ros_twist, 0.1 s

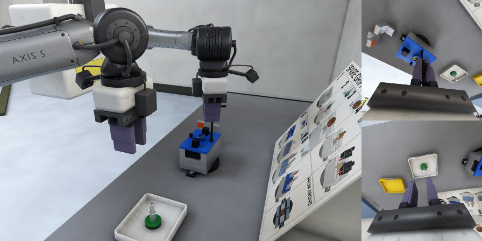R 463 -367 185, 0 0 -100, -1 100 0, 22. L 531 -119 146, 0 0 -100, 43 -90 0, 5. Base. Camera 701 -684 390, -38 83 -40, 91 41 -2

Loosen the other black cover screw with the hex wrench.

right_twist: {linear: {x: 0.000, y: 0.000, z: 0.000}, angular: {x: 0.00, y: 0.00, z: 0.00}}
right_gripper: {position: 0.022}
left_twist: {linear: {x: 0.000, y: 0.000, z: 0.000}, angular: {x: 0.00, y: -0.01, z: 2.04}}
left_gripper: {position: 0.000}
cmd_vel: {linear: {x: 0.000, y: 0.000}, angular: {z: 0.00}}
